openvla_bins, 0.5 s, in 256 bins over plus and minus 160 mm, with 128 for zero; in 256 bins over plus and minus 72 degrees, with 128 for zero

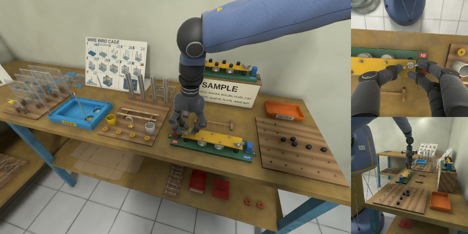R 48 49 650, 0 74 67, -96 -19 20, 21, tips 0 -27 176, 15 29 179, -15 5 176. Camera 545, 0 -74 -67

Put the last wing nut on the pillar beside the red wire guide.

128 130 130 128 131 131 11 128 128 128 128 128 128 128 128 128
